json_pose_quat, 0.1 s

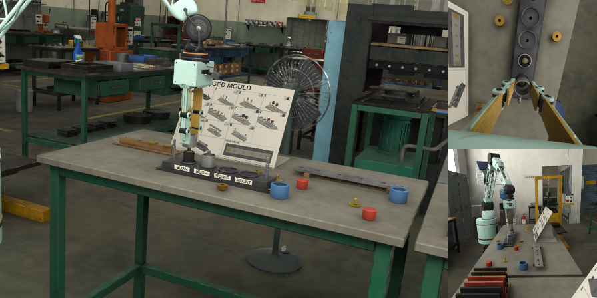R 419 -595 122, -1 0 -100, -100 0 1, 43. Base. Camera -1049 -1403 481, 88 41 -23, 44 -90 8
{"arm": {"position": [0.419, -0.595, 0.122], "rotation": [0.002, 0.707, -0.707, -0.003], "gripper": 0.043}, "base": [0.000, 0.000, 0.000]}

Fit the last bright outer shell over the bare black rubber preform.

{"arm": {"position": [0.420, -0.595, 0.113], "rotation": [0.000, 0.706, -0.708, 0.000], "gripper": 0.034}}
